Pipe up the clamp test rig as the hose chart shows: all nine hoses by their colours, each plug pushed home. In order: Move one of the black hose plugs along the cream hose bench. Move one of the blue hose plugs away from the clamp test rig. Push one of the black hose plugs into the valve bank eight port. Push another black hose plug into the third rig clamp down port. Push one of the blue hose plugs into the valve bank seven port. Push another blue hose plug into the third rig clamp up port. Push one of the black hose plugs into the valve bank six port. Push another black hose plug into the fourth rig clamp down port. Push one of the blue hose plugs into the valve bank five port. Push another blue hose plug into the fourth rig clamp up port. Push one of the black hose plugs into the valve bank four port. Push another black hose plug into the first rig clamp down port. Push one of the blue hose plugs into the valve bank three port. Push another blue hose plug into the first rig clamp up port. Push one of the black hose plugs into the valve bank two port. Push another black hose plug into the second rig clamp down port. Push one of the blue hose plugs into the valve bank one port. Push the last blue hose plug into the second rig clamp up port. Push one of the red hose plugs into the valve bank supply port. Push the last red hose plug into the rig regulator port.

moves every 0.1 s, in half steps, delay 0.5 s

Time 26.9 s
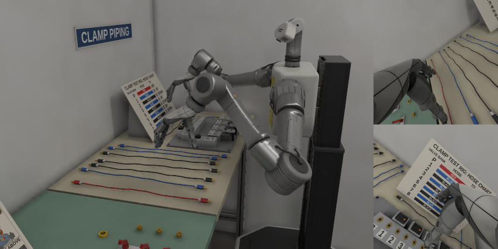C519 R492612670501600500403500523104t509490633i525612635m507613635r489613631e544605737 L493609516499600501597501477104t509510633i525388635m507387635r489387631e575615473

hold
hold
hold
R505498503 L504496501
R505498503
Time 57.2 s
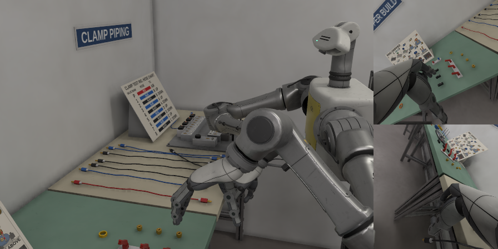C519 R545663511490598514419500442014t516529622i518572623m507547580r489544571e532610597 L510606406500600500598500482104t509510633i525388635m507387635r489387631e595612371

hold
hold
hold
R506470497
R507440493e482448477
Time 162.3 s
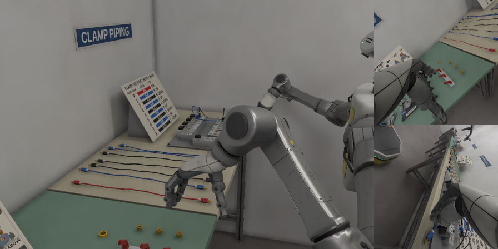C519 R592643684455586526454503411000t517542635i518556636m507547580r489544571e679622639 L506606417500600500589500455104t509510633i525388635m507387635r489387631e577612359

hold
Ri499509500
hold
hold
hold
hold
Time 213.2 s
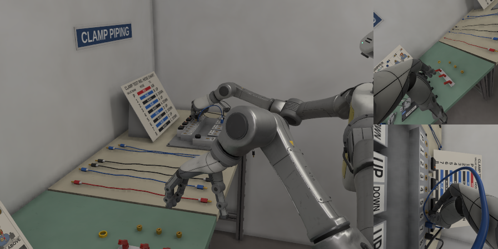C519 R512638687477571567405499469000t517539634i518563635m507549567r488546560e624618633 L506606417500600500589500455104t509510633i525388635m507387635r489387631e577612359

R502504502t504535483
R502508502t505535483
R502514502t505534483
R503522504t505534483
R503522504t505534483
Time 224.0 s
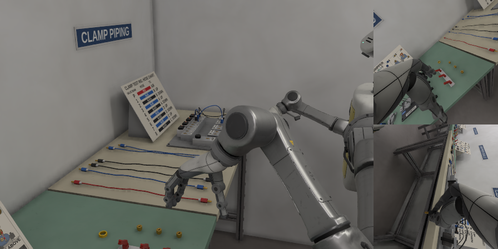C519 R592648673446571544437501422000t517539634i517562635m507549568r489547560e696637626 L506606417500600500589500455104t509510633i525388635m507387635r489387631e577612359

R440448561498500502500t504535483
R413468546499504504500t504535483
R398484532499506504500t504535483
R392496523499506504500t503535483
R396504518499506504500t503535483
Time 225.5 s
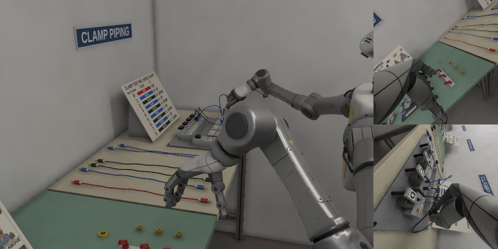C519 R556631704441570540438493422000t517539634i517562635m507549568r489547560e649616641 L506606417500600500589500455104t509510633i525388635m507387635r489387631e578612359

Rt503535483
R500500498t503535483
R500508498502498498500t503535483
R502520498501496496500t503535483
R502520498501496496500t503535483
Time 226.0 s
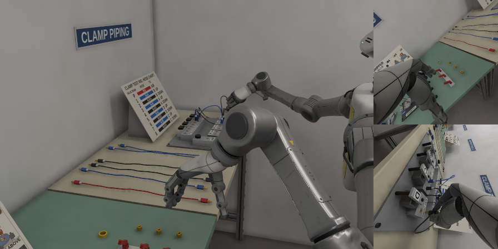C519 R556632704441570541438493422000t517539634i518562635m507549568r489547560e649616641 L506606417500600500589500455104t509510633i525388635m507387635r489387631e578612359

R500510498t503535483
R493502497t505537482i507464480
R489500496t505537482
R491498495t505537482
R495498497t505537482
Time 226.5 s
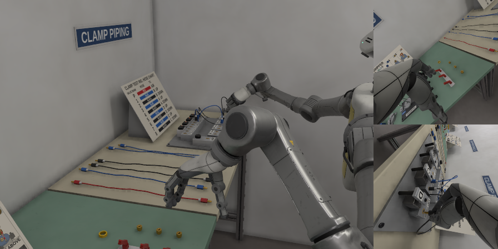C519 R556636704442571540440495420000t517539634i518562635m507549568r489547560e648617641 L506606417500600500589500455104t509510633i525388635m507387635r489387631e577612359

R497500496t505537482
R500502498t505537482
R502506498t505537482
R502510498t505537482
R502508498t505537482
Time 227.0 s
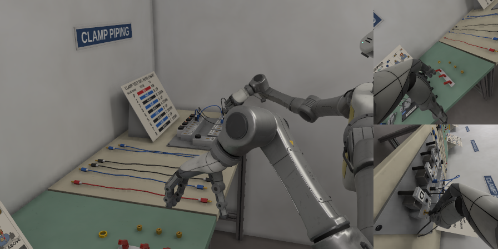C519 R554636703442571540440495420000t517539634i517562635m507549568r489547560e647616641 L506606417500600500589500455104t509510633i525388635m507387635r489387631e577612359

Rt505537482
Rt505537482
Rt505537482
Rt505537482
Rt505537482
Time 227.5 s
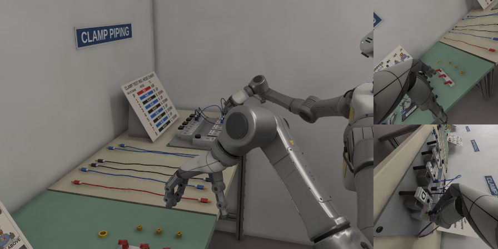C519 R554638703442570540440495420000t517539634i517561635m507549568r489547560e647617641 L506606417500600500589500455104t509510633i525388635m507387635r489387631e577612359

Rt505537482
R502506500t505537482
R502512500t505537482
R502518500t505537482
R500522500t505537482
R500524500t505537482
R498526500t505537482
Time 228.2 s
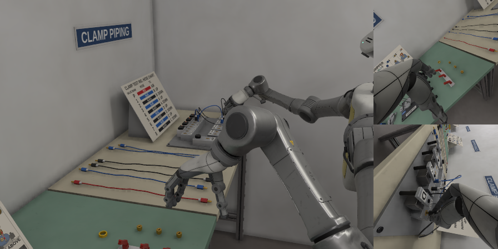C519 R553638703442570540440496420000t517539634i517561635m507549568r489547560e647617641 L506606417500600500589500455104t509510633i525388635m507387635r489387631e577612359

R498522500t505537482
Rt505537482
Rt505537482
Rt505537482
R500512500t505537482
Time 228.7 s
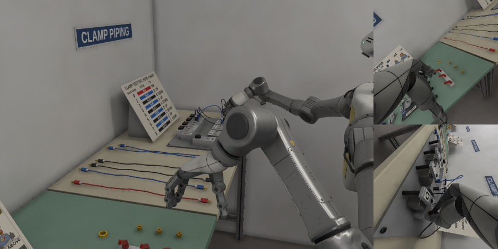C519 R553640703441570540440495420000t517539634i517561635m507549568r489547560e646618640 L506606417500600500589500455104t509510633i525388635m507387635r489387631e577612359

R502504500t505537482
R502498500t505537482
R502496500t505537482
R502494498t505537482
Rt505537482
Rt505537482
Rt505537482
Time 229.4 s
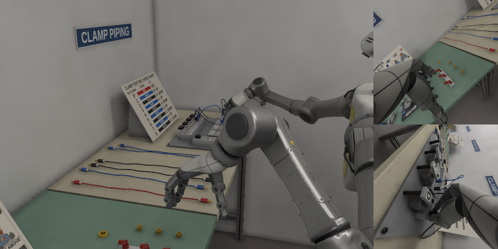C519 R553640703442570540440495420000t517539634i517561635m507549568r489547560e646618640 L506606417500600500589500455104t509510633i525388635m507387635r489387631e577612359

Rt504536483
R502498498t503529487i506471485m500500502r500499502
R502502498t501511496i502489495m500499505r500497506
Rt499495500i500506500m500498510r500499507
Rt499491500i499509500m500499506r500497508
Rt499491500i499510500r500499505
R502500500i499506500m500500502r500499504
Rt500499500i500501500
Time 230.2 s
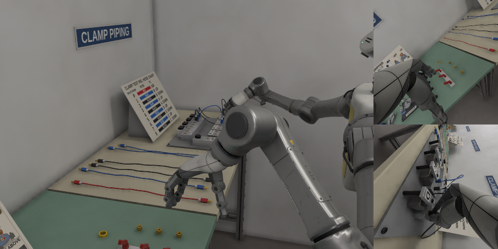C519 R554640703442571540440495420000t517539634i517562635m507548570r489546563e647618640 L506606417500600500589500455104t509510633i525388635m507387635r489387631e577612359

Rm500500502r500500501
Ri500499500m500500502
Rm500500502
R513486492
R527466481
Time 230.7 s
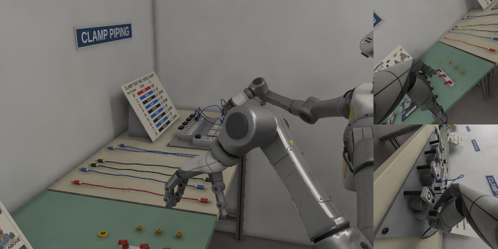C519 R554641703442571540440495420013t515530634i517571635m507547578r489544572e647618640 L506606417500600500589500455104t509510633i525388635m507387635r489387631e577612359

R540442473
R545422470
R536410463500498498500
R521408456497496494500e516470511
R499424437494494487500
R481448414492492479500
R470470400492490475500
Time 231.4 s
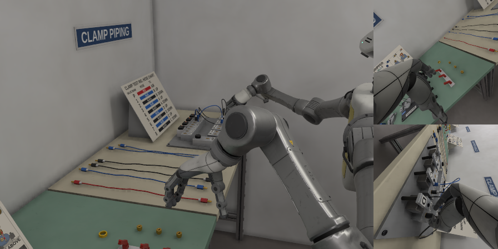C519 R559632699442571541439496421012t515530634i517571635m507547579r489544572e657618641 L506606417500600500589500455104t509510633i525388635m507387635r489387631e577612359

R467484394489490473500
R467490394489490471500e449482501
R467490394489490471500e443484498
R467490394489490473500e436486495
R465492392487490474500
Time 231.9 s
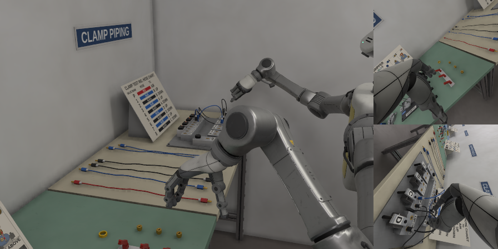C519 R560615682449578536442500418012t515530634i517571635m507547579r489544572e658611644 L506606417500600500589500455104t509510633i525388635m507387635r489387631e577612359

R465494394487488474500
R465494394487488474500
R465494394485488474500
R465496394485488474500e425482479
R468500396486490476500e429480478
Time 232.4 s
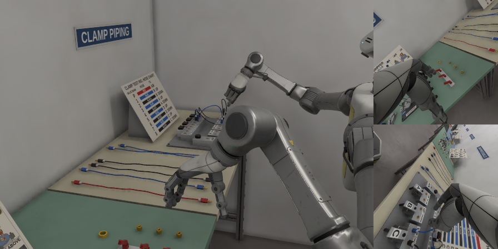C519 R552613654468591526450507414012t515530634i517571635m507547579r489544572e644607643 L506606417500600500589500455104t509510633i525388635m507387635r489387631e577612359

R468502396486490476500e433480475
R468518400486490476500e434490471
R469536406486490478500
R473558417487492482500
R478576433489492486500
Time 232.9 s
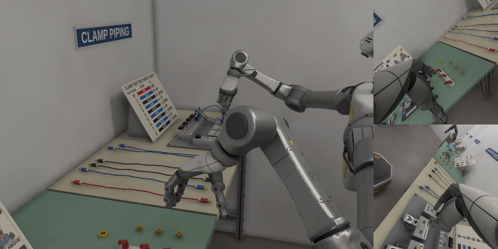C519 R544613629487598514460507409012t515530634i517571635m507547579r489544572e629603640 L506606417500600500589500455104t509510633i525388635m507387635r489387631e577612359

R484584446490494490500
R488582455492496491500
R492568463495496493500
R493552473495496495500
R497532482
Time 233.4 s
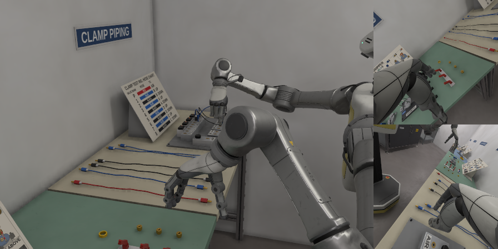C519 R535622601509600501470504405012t515530634i517571635m507547579r489544572e611606630 L506606417500600500589500455104t509510633i525388635m507387635r489387631e577612359

R499514492498500498500
R502502498
hold
hold
hold
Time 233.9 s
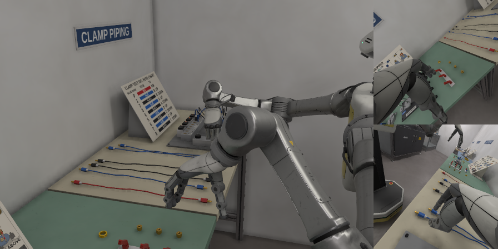C519 R532641590517599496475500403012t515530634i517571635m507547580r489544572e607614624 L506606417500600500589500455104t509510633i525388635m507387635r489387631e577612359

hold
hold
R503498504
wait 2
R502500502t500499500i500501500
R502512502500498502500t501503500i500498500
R500526502500496502500t501504500i500496500
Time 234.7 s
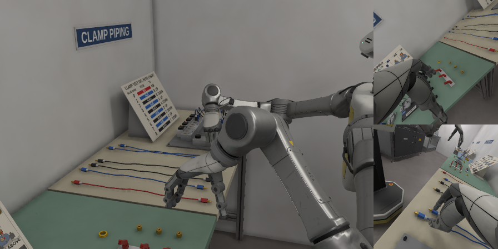C519 R532642590517598495474500403012t515530634i517571635m507547580r489544572e607615624 L506606417500600500589500455104t509510633i525388635m507387635r489387631e577612359

R500532502500494500500i500492500
R502530502t501503500i500496500
R502524502t500503500i500496500
R504518501i500497500
R516508497t500503500
R530502495i501496499r500500499e523518506
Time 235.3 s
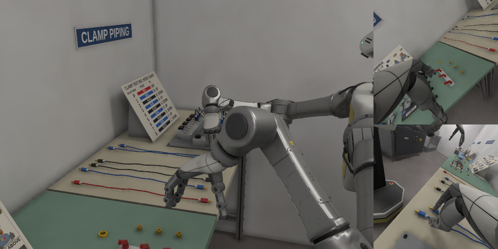C519 R532645590516599496476500403008t516533634i517569635m507547580r489544572e607616623 L506606417500600500589500455104t509510633i525388635m507387635r489387631e577612359

R543498490500502502500t501510497i502490496m500500498r500500497e532524511
R551498489500504500500t500501500i500501500m500500501r500499500
R557498488500504500500t500503499i500498500m499500500r500500501
R558500486500504498500t500504499i500497499m500500499r500500499
R555500488500506498500t500504499i501495499m500500497r500500497
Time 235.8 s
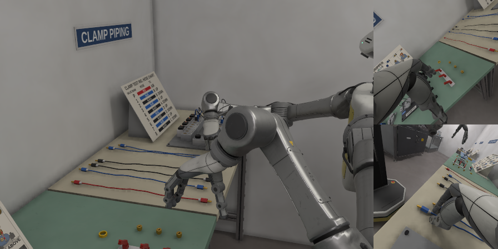C519 R533651590517598496477500403001t516537634i517563635m507547580r489544572e610619624 L506606417500600500589500455104t509510633i525388635m507387635r489387631e577612359

R547500490t500504499i501495499m500500497r500500497
R535500492498504500500t500504499m500500497r500501497
R526498496t500505499m500500497
R516498497t500505499m500500497r500501498
Rt500504499m500500497r500501497
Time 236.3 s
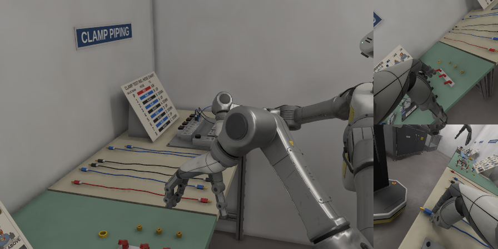C519 R547651586516599496474501403000t517540633i518560634m507547579r489543570e622625629 L506606417500600500589500455104t509510633i525388635m507387635r489387631e578612359

Rt499496501i499506501m500501504r500499505
Rm500502505r500499506
Ri499505501
Rm500500502
R502500502502500498500t499497500i499503500
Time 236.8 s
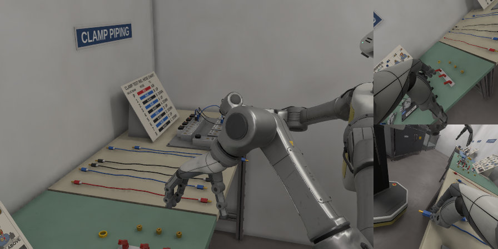C519 R553650585516599496472500404000t517543633i518557634m507547574r489544566e627626630 L506606417500600500589500455104t509510633i525388635m507387635r489387631e577612359

R502500500504504487500t499494500i499506500m500499501
R500500498508506476500t499492500i499508500m500499501
R502504498511506472500
R504508497513506471500
R508512497513508471500e466478494
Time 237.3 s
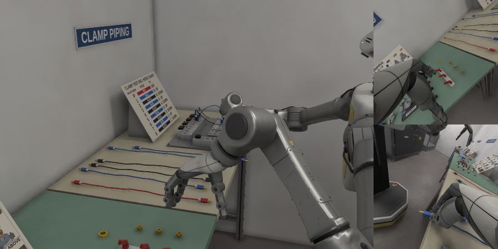C519 R553650585516599495472500404000t517539634i517563635m507548579r489544571e627626630 L506606417500600500589500455104t509510633i525388635m507387635r489387631e577612359

R510512496511508472500e469470497
R508510497511506472500e469466497
R506506499510506474500e469466495
R504504499507504483500
R502500500503502493500
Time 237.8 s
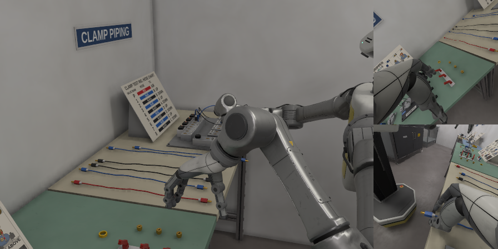C519 R554652584538593502468515406012t515531634i516570635m507547580r489544571e618621629 L506606417500600500589500455104t509510633i525388635m507387635r489387631e577612359

hold
hold
R502502502499498496500t500503500i500497500e491494497
R502502502498496490500t500504500i500496500e483488495
Ri500496500
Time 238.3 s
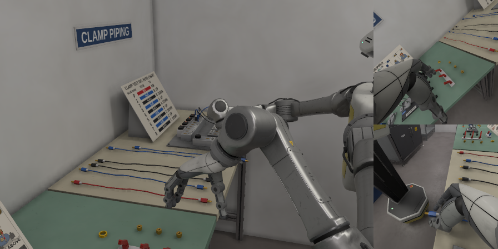C519 R556654584557582507469530410012t515531634i516571635m507547580r489544571e613615628 L506606417500600500589500455104t509510633i525388635m507387635r489387631e578612359

R504502501499498496500t501503500i501495500
Rt501503500i501495500
Rt500503500i500495500
Rt500503500i500495500
Rt500505499i501494498
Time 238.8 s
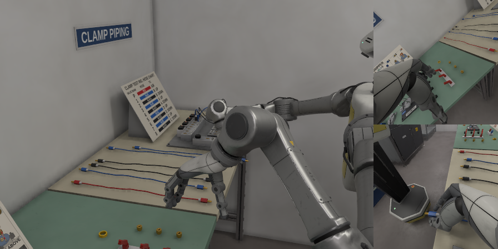C519 R556653584560580508471530409008t516533634i516568635m507547580r489543570e611613628 L506606417500600500589500455104t509510633i525388635m507387635r489387631e577612359

Rt502519493i504481492m500500497r500501498
Rt504532485i506470484r500500497
Rt504536483i506468482m500500496r500500497
Rt504535483i505466481m500500497r500500497
R504498501500500500500t504535483m500500497r500500497
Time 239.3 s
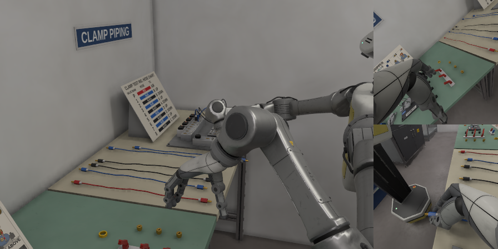C519 R556653584560580508471530409003t516536634i517562636m507547580r489543571e611613628 L506606417500600500589500455104t509510633i525388635m507387635r489387631e577612359

R504482501499498508500t504535483m500500497r500500497
R506458501497494519500t504532485i506469483m500500497r500501497
R508436501497492527500t503524490i504476489m500500497r500501497
R508426501495490531500t501516495i502484494m500500497r500501497
R508422501494490534500t502516495i503485494m500500497r500501497
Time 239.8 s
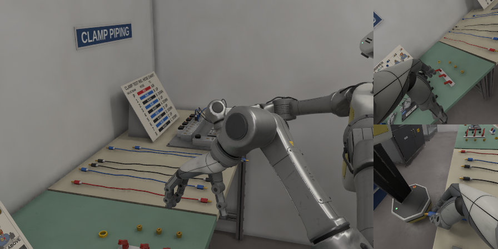C519 R556654584560580508472530409000t517538634i518561635m507547575r489544566e611613628 L506606417500600500589500455104t509510633i525388635m507387635r489387631e577612359

R508420501494490534500t502520493i504481492m500500497
R510420500494490536500t502524491i504477490m500501498r500502499
R510420500494488536500t503527488i504474487
R511420502494488536500t503530486i502470484m500501499
R511420502494490536500t504533484i504467482
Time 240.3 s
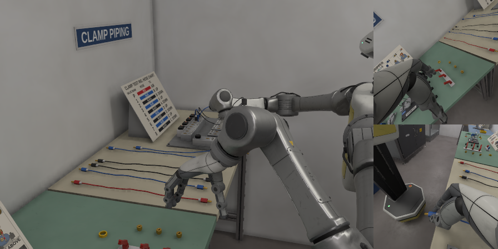C519 R556640584541591509472522406000t516538634i517561635m507547571r489545562e617607634 L506606417500600500589500455104t509510633i525388635m507387635r489387631e577612359

R511416504494490536500t504530487i506471485e522484512
R515410505496488535500t504533484i506467482
R520402509498488533500t503530487i505471485
R524396512498490533500t504533484i507468482
R527392514499490529500t504535483i507466481
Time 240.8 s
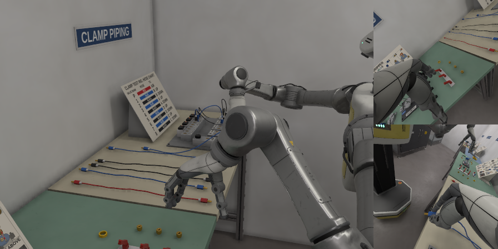C519 R557620584508599507477509403000t517538634i518561635m507549568r489547560e625600639 L506606417500600500589500455104t509510633i525388635m507387635r489387631e577612359

R531392515501490526500t505535483
R531392517500492524500t504535483e514458508
R532392519502492522500t504535483e505458503
R532394519502492522500t504535483
R532392519502492522500t504535483
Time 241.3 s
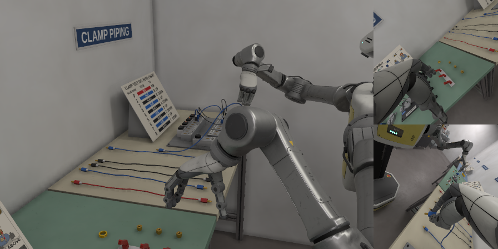C519 R560594586476597504485500401000t517538634i517561635m507549567r489547560e632591643 L506606417500600500589500455104t509510633i525388635m507387635r489387631e577612359

R534394518502492522500t504535483
R534398520502494522500t504535483
R536430534502502522500t504535483
R539470548501508520500t504535483e551504511
R532530553500516510500t504535483e566540515
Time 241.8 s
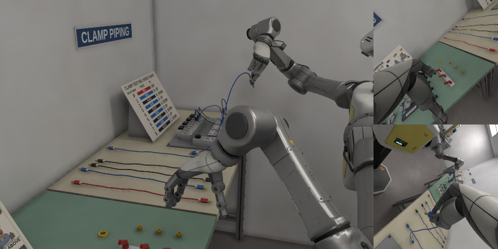C519 R566565590455589502493499400000t517538634i518561635m507549567r489547560e635579645 L506606417500600500589500455104t509510633i525388635m507387635r489387631e578612359

R521576551500520500500t504531485i506469484e571558514
R513598549499522496500t504535483i507466481e577566509 Le498498500
R512602545499522494500t504535483e576568505
R514602544499522494500t504534483e573564499
R516600544499522494500t504534483
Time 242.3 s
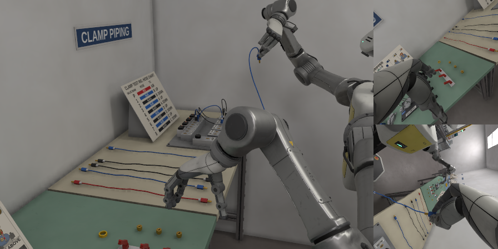C519 R575548599439579504493499400000t517538634i518561635m507549567r489547560e646577647 L506607417500600500589500455104t509510633i525388635m507387635r489387631e577612359

R514598544499522494500t504534483
R513600542499522494500t504534483
R511600543499522496500t504534483e558560484
R514600544499522496500t504534483e555558480
R512600547499522494500t504534483e551554479
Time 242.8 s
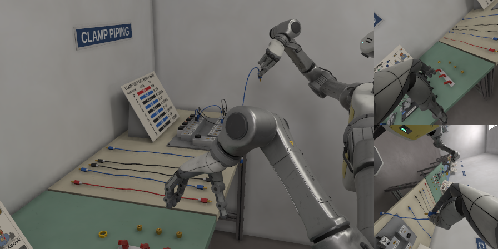C519 R578574612444581514473498404000t517539634i518561635m507549567r489547560e666594648 L506606417500600500589500455104t509510633i525388635m507387635r489387631e577612359

R512596547499524496500t504534483e549546477
R510578547502530498500t504534483e547534480
R506558548504536499500t504534483e538520483
R504532544506538501500t504534483e531506491
R501514540507538505500t504534483e521498494
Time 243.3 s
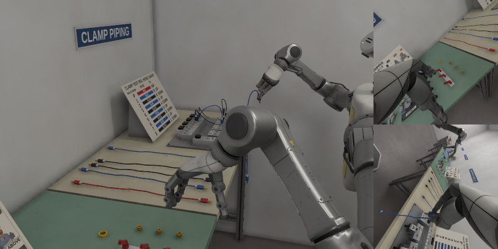C519 R581601624451584524454499411000t517539634i518561635m507549567r489547560e682609643 L506606417500600500589500455104t509510633i525388635m507387635r489387631e577612359

R497498539509538505500t504534483
R494490538509538507500t504534483
R488486537509538507500t504534483
R481486540507536507500t504534483
R459486546507536507500t504534483
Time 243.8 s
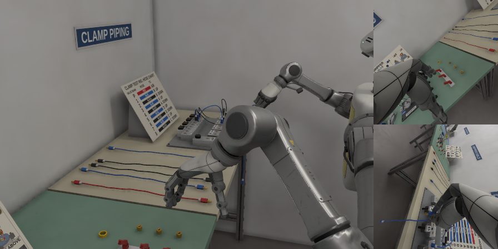C519 R583618638461584539430501429000t517539634i518561635m507549567r489547560e692614639 L506606417500600500589500455104t509510633i525388635m507387635r489387631e577612359

R438488549509532507500t504534483
R415494547507522507500t504534483
R402498542505512507500t504534483
R395502537t504534483
R394502535503502504500t504534483
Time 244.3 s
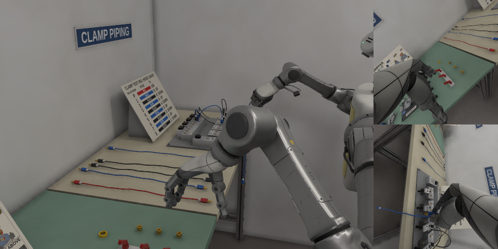C519 R580616649474579555410501456000t517539633i518561635m507549567r489547560e689609641 L506606417500600500589500455104t509510633i525388635m507387635r489387631e577612359

R394502535503502506500t504534483
R394502535503502506500t504534483
R392502533503502506500t504534483
R392502533t504535483i507464481
R394504533503500506500t504535483
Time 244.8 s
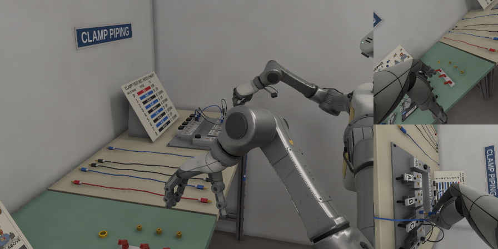C519 R556617662480576562405499470000t517539633i518561635m507549567r489547560e664612644 L506606417500600500589500455104t509510633i525388635m507387635r489387631e577612359

R398510534505500505500t504536483i507464480
R415528527t504536482i507463479
R436544519503502504500t504537482
R467550510t504537482
R490542502t504537482
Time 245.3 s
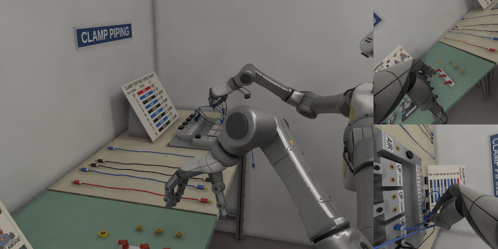C519 R528619672480575563404497472000t517539634i518561635m507549567r489547560e637612640 L506606417500600500589500455104t509510633i525388635m507387635r489387631e577612359

R500526498t504534485i506466482
R502510498502498502500t503526490i505473488m500500499r500500499
Rt502518494i503481492
Rt502518494i503481493
Rt502519494m500500501
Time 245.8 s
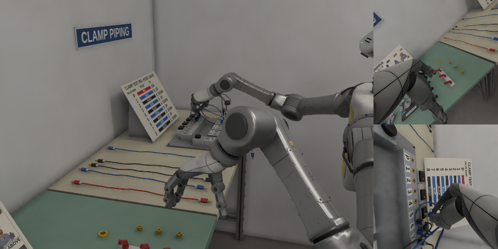C519 R511629678480574564404496474000t517539634i518561636m507549567r489547560e626615635 L506606417500600500589500455104t509510633i525388635m507387635r489387631e578612359

Rt502519494r500500501
Rt502519494
Rt502520493
Rt502520493
Rt502520493
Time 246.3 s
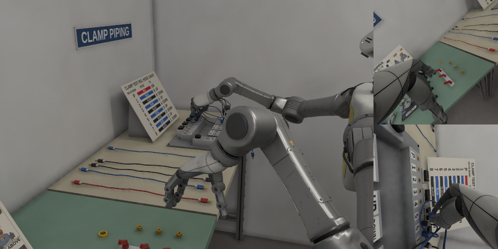C519 R511632677479573565404496473001t516537634i517561636m507549567r489547559e626616635 L506606417500600500589500455104t509510633i525388635m507387635r489387631e578612359

Rt502520493
R502506500500502502500t502519493
R504516499501504506500t502519493
R502520500t502519493
R500512502t502519493
